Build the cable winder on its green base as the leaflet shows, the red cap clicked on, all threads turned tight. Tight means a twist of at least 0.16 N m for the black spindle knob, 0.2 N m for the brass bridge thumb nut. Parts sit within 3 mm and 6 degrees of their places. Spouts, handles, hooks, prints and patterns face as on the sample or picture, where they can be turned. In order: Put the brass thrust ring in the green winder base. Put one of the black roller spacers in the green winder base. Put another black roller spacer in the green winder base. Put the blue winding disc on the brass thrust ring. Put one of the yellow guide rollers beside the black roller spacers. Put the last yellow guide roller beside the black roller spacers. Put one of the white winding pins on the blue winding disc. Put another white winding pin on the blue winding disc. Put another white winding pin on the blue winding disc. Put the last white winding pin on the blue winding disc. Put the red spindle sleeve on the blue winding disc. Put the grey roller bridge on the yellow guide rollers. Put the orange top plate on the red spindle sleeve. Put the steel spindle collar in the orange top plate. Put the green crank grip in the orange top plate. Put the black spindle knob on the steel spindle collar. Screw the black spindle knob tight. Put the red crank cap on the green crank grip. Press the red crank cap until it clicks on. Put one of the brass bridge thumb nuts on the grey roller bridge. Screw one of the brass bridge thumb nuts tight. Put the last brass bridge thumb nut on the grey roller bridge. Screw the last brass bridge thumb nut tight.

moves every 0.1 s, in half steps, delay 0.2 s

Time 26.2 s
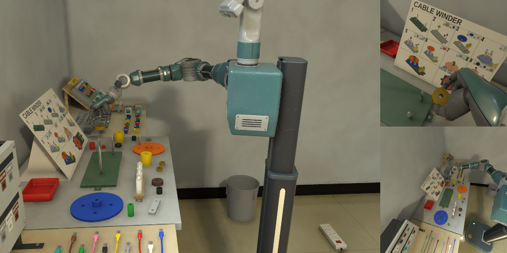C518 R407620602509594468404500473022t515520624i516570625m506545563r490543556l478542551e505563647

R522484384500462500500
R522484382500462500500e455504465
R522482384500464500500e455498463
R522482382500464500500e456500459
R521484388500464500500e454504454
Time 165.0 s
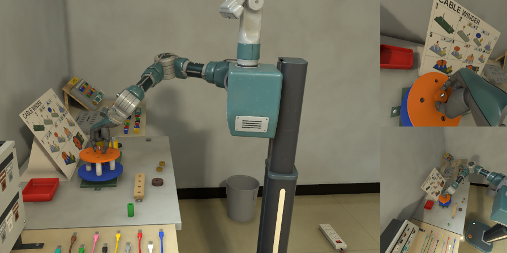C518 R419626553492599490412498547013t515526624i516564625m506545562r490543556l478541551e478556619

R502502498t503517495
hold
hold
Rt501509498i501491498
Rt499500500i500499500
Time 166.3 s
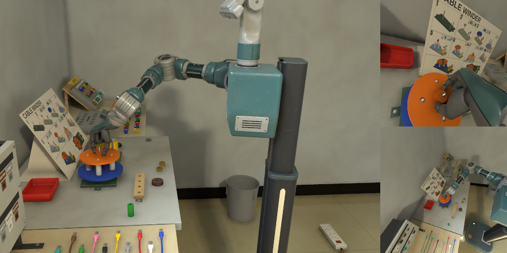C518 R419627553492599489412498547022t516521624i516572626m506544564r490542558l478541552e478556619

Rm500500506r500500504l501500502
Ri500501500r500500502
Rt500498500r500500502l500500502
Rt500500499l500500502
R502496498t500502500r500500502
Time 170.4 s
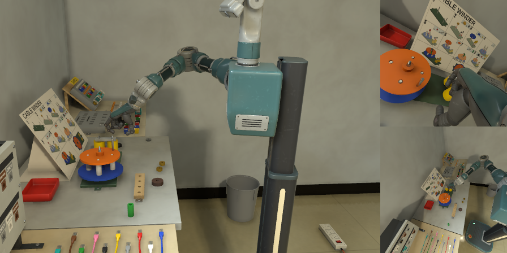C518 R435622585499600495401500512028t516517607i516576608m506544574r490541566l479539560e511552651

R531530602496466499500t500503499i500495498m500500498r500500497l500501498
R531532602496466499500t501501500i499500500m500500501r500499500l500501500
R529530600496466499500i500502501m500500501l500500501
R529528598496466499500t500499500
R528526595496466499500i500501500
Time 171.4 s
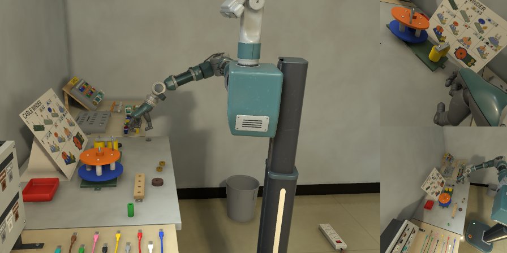C518 R449638635507599487411501454025t516519606i516574607m506544575r490540566l479539560e542559661

R519548562496466497500
R511548534498472500500
R506538515498482500500
R504522503500490500500
hold
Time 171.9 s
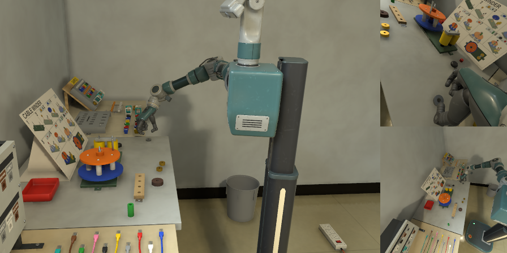C518 R454648652513598485427499432025t516519606i516574607m506544575r490540566l479539560e533564659

hold
hold
hold
R502500498
R502504498
R503506496
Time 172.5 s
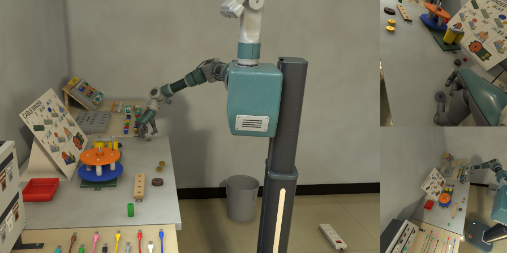C518 R454650652514598486429500430025t516519606i516574607m506544575r490540566l479539560e532565659

R503508496
R501508496
R501508496
R501508496
R503508496
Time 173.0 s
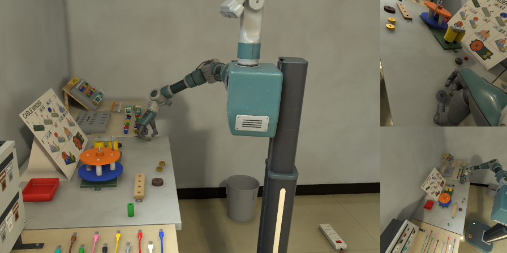C518 R454653652514598485429500430025t516519606i516574607m506544575r490540566l479539560e531566659

R502508498
R500508498
R500508498
R503506496
R502504498
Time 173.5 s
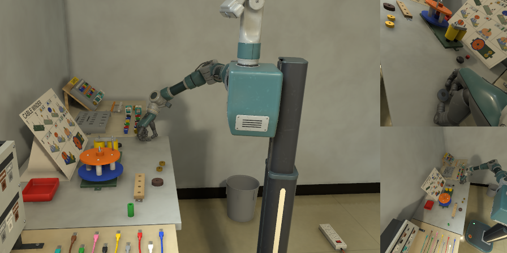C518 R454655652514598486429500430025t516519606i516574607m506544575r490540566l479539560e530567658

R502504498t501500500
R503498496
hold
hold
R502498498t499500500
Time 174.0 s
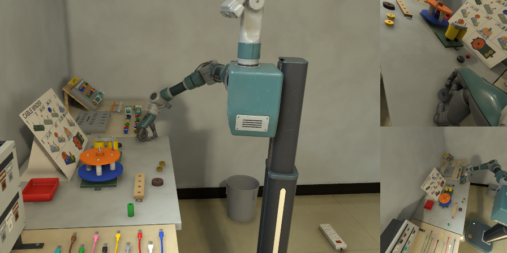C518 R454656652514598486429500430025t517519606i516574607m506544575r490540566l479539560e530567658

Rt500500501
Rt499500500
Rt500504500i500495500
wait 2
Ri500495500
Rt500501500
Rt500503500i500495500
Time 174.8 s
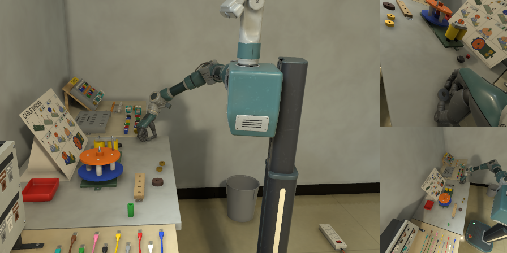C518 R454656652514598486429500430019t517523606i517570607m506544575r490540566l479539560e530567658

Rt501504500i501495500
Rt501504500i501495500
Rt500501500i500499500
Ri500498499m500500499r500501499l500500499
R503500496t500504499i501496498m500500497r500500497l500500497
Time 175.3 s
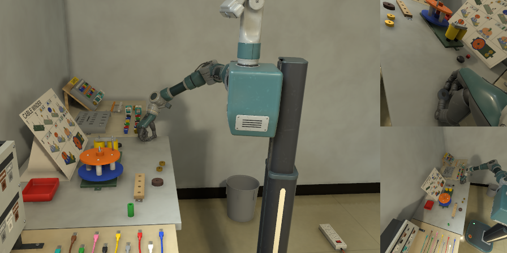C518 R454656652514598486429500430013t517526606i518564608m506544575r490540566l479539560e530567658

Rt500505498i501494497l501500497
Rm500500497r500500497
R502502498t501506498i501493497m500500497r500500497l501501497
Ri501492497m500500497r500500497
Rt500505498m500500497r500500497
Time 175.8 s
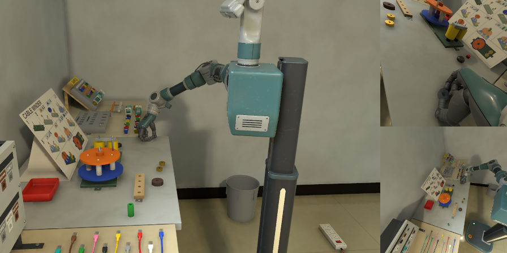C518 R454656652514598486429500430012t517527606i518564608m507544571r490540563l479539557e530567658

Ri501492497m500500497r500500497l500500498
hold
Rm500500497r500501497l500500498
R503500496
R503496496m500500497l500501498
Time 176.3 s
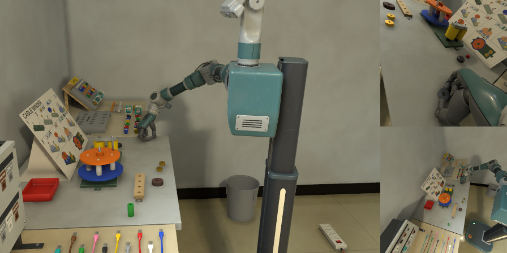C518 R454656652514598486429500430011t518528606i518564608m507544566r490540558l479540553e530567658

R503490496
R500486488m500501498r499501499
R493482477500498500500
R485476455500494500500
R476468434500490500500r500502499l500501500
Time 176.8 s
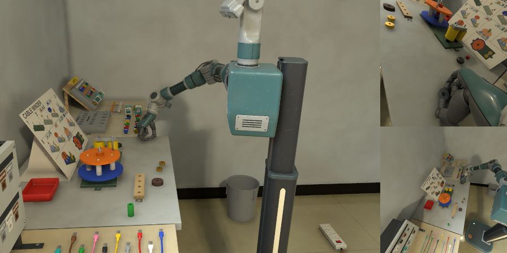C518 R454654650514598486429500430012t517528607i518564608m507545563r490541556l478541551e531566658

R471462415500488500500
R468458404500486500500e471486493
R467456400500486500500e469482491
R467454400500486500500e463486488
R467456402500486500500e460488486
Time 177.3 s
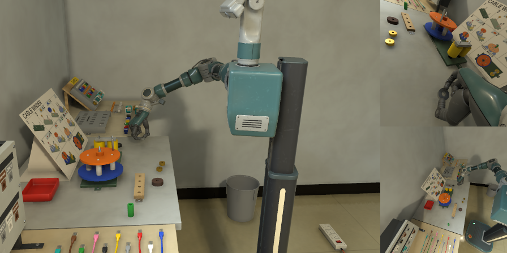C518 R446645630515598487437500423012t517528607i518564608m507545563r490543556l478542551e526563657

R467456400500486500500e452486482
R467456400500486500500
R467454400500486500500
R467456402500486500500
R467456402500488500500e440484468
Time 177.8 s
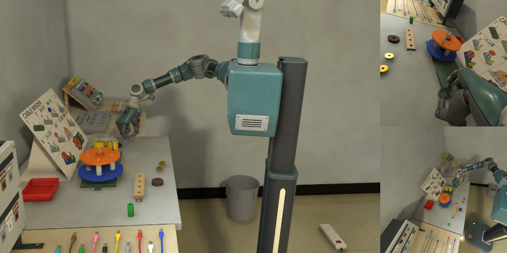C518 R438634606517598490446500416012t517528607i518564608m507545563r490543556l478542551e514560653

R467456400498488500500e441482465
R467454400498486502500e438480458
R469456400500486502500
R469456402500486500500
R467454402500486500500
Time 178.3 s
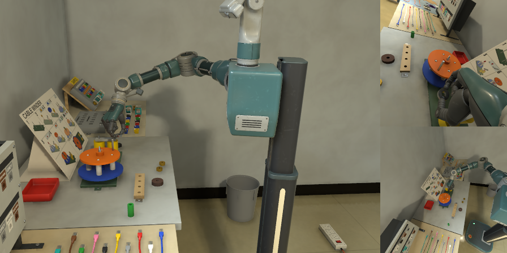C518 R429624582518598491457500410012t517528607i518564608m507545563r490543556l478542551e499555643

R467456402500486500500e437486438
R469466402500486500500e438486432
R470476406500486500500
R477506426500490502500
R486534449500494502500
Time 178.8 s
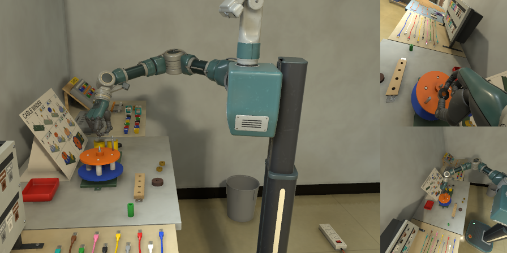C518 R421615558520598494468501405012t517528607i518564608m507545563r490543556l478542551e484552628

R493546477
R500536490
R503520496
hold
hold
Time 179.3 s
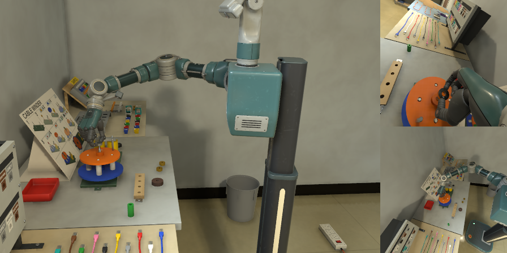C518 R418622552519598494471500404012t517528607i518564608m507545563r490543556l478542551e480557622

hold
R502498502
R503500505
R504510503
R504522499e497510495
R502522498e495510493
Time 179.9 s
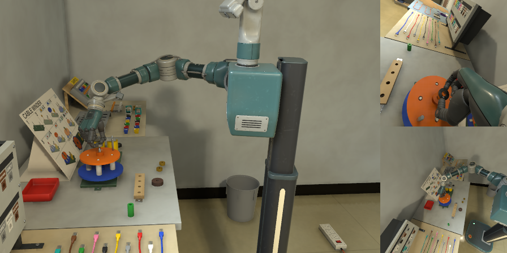C518 R419623553519598494471500404012t517528607i518564608m507545563r490543556l478542551e480558623

R502514498
R502506498
R502506498
hold
hold
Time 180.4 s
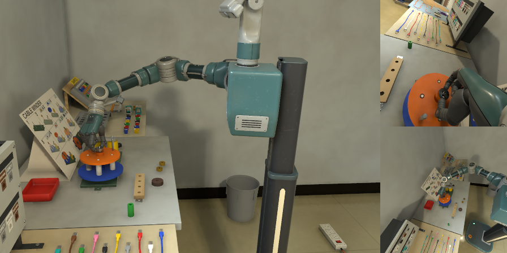C518 R419627553519598494471500404012t517528607i517564608m507545563r490543556l478542551e480559622

hold
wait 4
Rt499505497
hold
hold
R502504500
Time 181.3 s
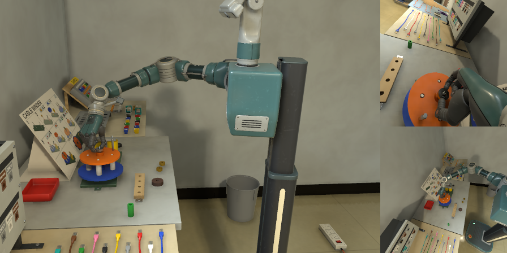C518 R419627553519598494471500404012t517528607i517564608m507545563r490543556l478542551e480559622

R502508498
hold
hold
hold
Rt499504498i501494497
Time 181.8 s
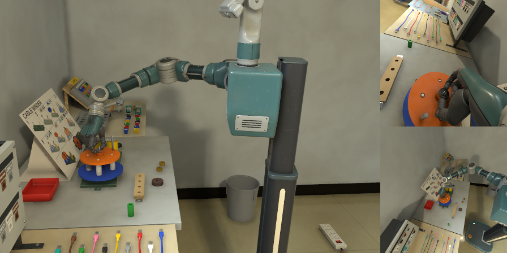C518 R419628553519598494471500404012t517528607i517565608m507545563r490543556l478542551e480560622

Rt500501499i501498499
Rt500499500i500501500
Rt500498500i500501500
R502500498t500497500i500502500
Rt500497500i500502500
Rt499495500i499506499m500499502r500499501l500499501
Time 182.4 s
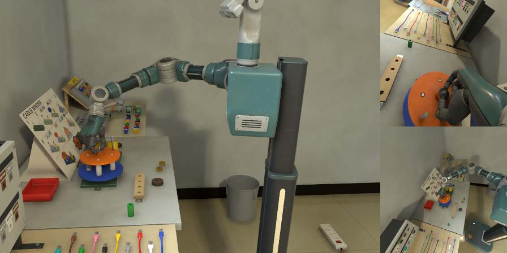C518 R419628553519598494471500404014t517526607i517566608m507545563r490543556l478542551e480560622

Rt498491500i498511499m500499506r500499502l500500503
Rt499491502i498511501m500498507r500498506l500499504
Rm500499507r500499504l501497504
Rt500497501m500500506r500497504l501498505
Rr500498503
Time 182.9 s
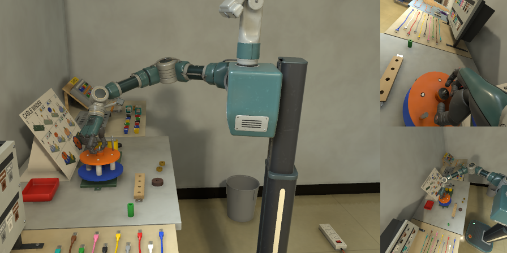C518 R419629553519598494471500404029t516516608i516578609m507543569r490541560l478541554e480560622

Rr500499503
Rr500500502l500500502
R500496498r500500502
R500488498r500500502
R502476498m500500501r500501501
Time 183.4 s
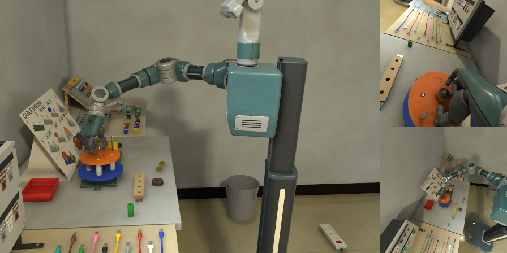C518 R419629553519598494471500404032t516515608i515579609m507543574r490539564l478539559e480560622

R510458498501500504500r500501501
R518444499505500509500e515456521
R531442499507500519500
R540450500508500526500
R538466500507500523500
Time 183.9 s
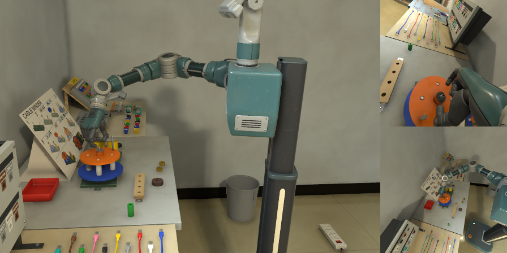C518 R421619553513599497470501404032t516515608i515579609m507543575r490540566l478539560e483552626

R527476498505500517500
R513490496
R505496497
hold
hold
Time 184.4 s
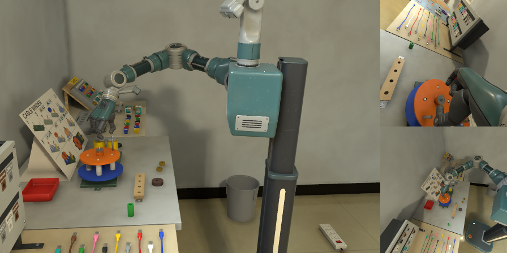C518 R426613553500600500470500404032t516515608i515579609m507543575r490540566l478539560e488546632

hold
Rt500499501i500501502
Rt501496508i499506509
Rt503487514i499516514
Rt499479514i500520512
Rt498480508i501516506
Rt499487501
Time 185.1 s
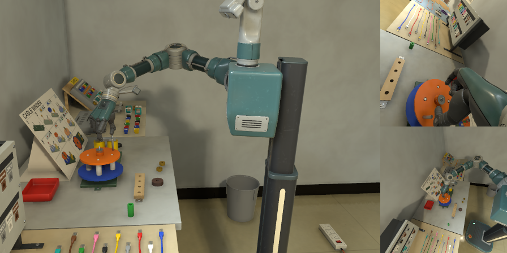C518 R426614553500600500470500404046t517506619i514592622m507543575r490540566l478539560e488546632

Rt499494498i500504499
Rt500497499i500502499
hold
hold
hold
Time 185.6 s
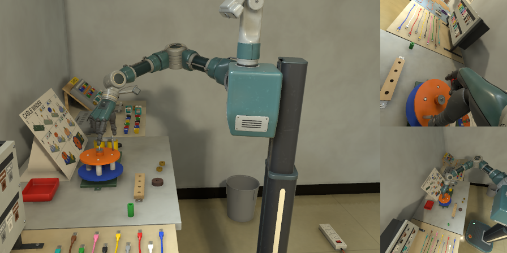C518 R426614553500600500470500404071t515488623i515605624m507543575r490540566l478539560e488546632

hold
R502496498t500503501i500498501
R502486498t500511502i500487502
R505476493t500516501i500482502
R515480468500504500500
R528494440498510498500t500510500i500489500e487472478
R538514413499514496500t500511500i500489500
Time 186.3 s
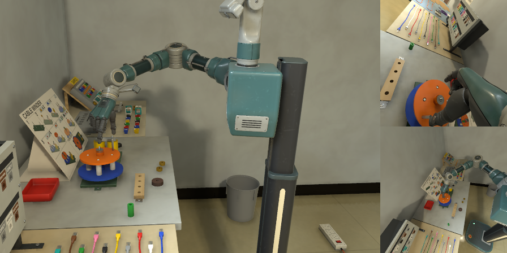C518 R427611553500600500470500405051t515500625i515591626m507543575r490540566l478539560e488544632

R544530402499516496500t500513500i500489500
R546540398498516498500t500506500i500498500m500500499l501500499
R548540398498518498500t500499500i500499500m499500500l501500500e464456421
R548538398497518495500t500502500i500498500e463448401
R548538398497516495500e464468403
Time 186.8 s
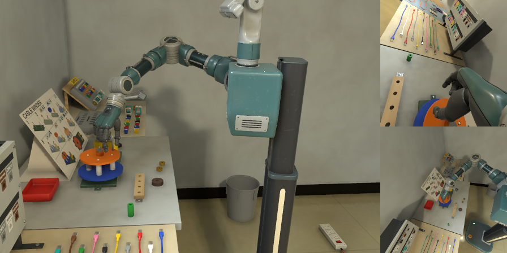C518 R436616531503600499459500409031t515514625i515579626m506543574r490540566l479539559e481535617

R548540398497516495500t500504500e464516421
R550542400499518496500i500496500m501500500e462566446
R548542400497520495500t500506499i500492499m501500498r500500499l500500499e463590452
R544540402496520497500t500501500i500500499m501500500r499500500l499500500e468586444
R541538405496518497500i500502500l499500500
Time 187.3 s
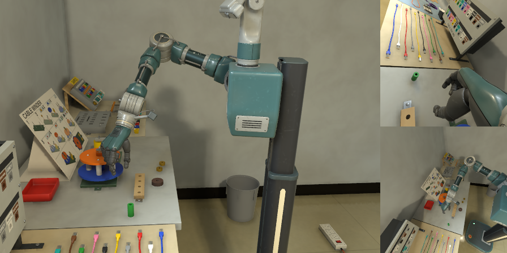C518 R449628504507600496445501417026t515517624i515573625m506543574r490540566l479539560e471540599

R537536417498516498500m500500501r500500501l500500501
R527534445l501500500
R514530474
R505518493
hold
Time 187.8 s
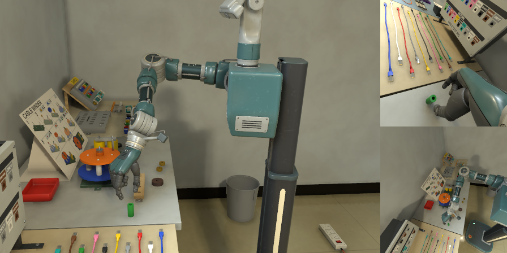C518 R456636488508600494436501423026t515518625i515575625m507543574r490540566l479539560e467555586

hold
R502500500500502500500
hold
hold
hold
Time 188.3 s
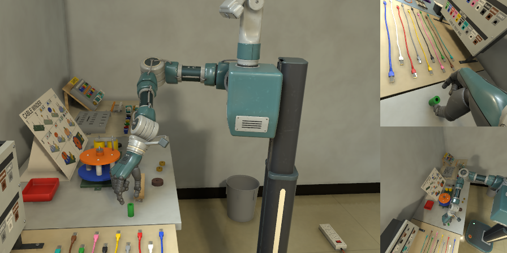C518 R457638487508600494436501423026t515518625i515575625m507543574r490540566l479539560e467556585

R502508500t500506500i500495500
R502518500
R504530503i500495500
R504534503t500505500i500495500
R504532503t500504500i500495500
R502524500t500505500i500495500
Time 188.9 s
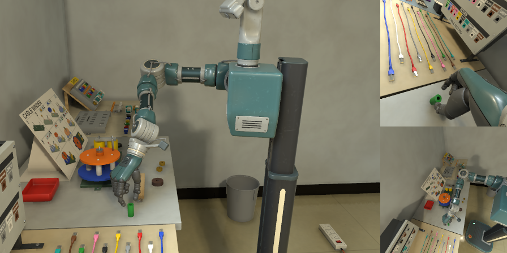C518 R457642488508599494436501423018t515523625i515570626m507543574r490540566l479539560e467560586

R502514500t500505500i500495500
Rt500505500i500495500
Rt499505500i500494500
Rt500505500i501494500
Rt500503499i500496499
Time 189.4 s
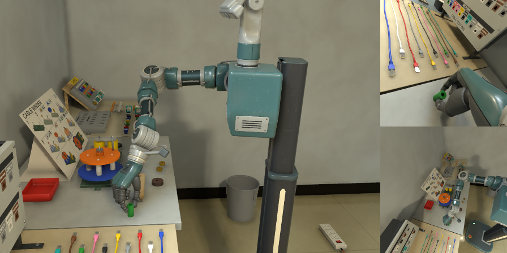C518 R457646488508599494436501423008t515530625i515563626m507543574r490540566l479539560e467563586

Rt501508497i501492497m500500498r500500498l500500498
Rt501513495i502488495m500500497r500500497
Rt501514496i502488496m500500497l501500497
Ri502487496m500500497r500500497
R499496504m500500497r500500497l501501497e500490502
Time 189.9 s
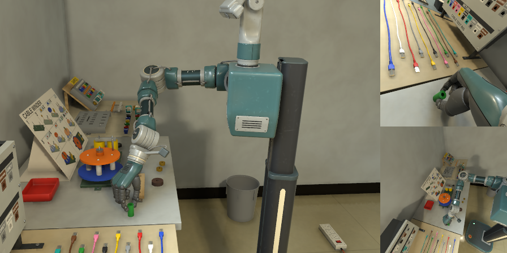C518 R457646488508599494436501423005t515532624i516561625m507543572r490540564l479539558e467563586

R496490512t501509498i502491498m500500497r500500497e500484510
R489480531t500505499i501494499m500500497r500500497l500500498e502472527
R482470554i501494498m500500497l500500498e504462551
R472458575r500501498l500501498
R468448588t500506498m500501498l500501499e522458591
